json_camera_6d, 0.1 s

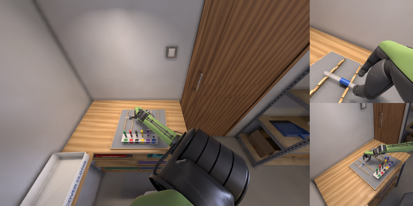R -168 107 877, -37 54 76, -9 -83 54, 11, tips 15 28 124, 15 65 126, 6 44 74, -10 40 66. Base. Head -51 44. Camera 759, 0 -72 -69
{"arm": {"position": [-0.168, 0.107, 0.877], "rotation": [-0.923, -0.132, -0.362, -0.094, -0.834, 0.544], "gripper": 0.011, "thumb": [0.015, 0.028, 0.124], "index": [0.015, 0.065, 0.126], "middle": [0.006, 0.044, 0.074], "ring": [-0.010, 0.040, 0.066]}, "base": [0.000, 0.000, 0.000], "head": [-0.888, 0.768]}

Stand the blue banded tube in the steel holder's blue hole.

{"arm": {"position": [-0.169, 0.104, 0.885], "rotation": [-0.927, -0.209, -0.312, -0.019, -0.803, 0.596], "gripper": 0.011, "thumb": [0.015, 0.028, 0.124], "index": [0.015, 0.065, 0.126], "middle": [0.006, 0.044, 0.074], "ring": [-0.010, 0.040, 0.065]}, "base": [0.000, 0.000, 0.000], "head": [-0.888, 0.768]}
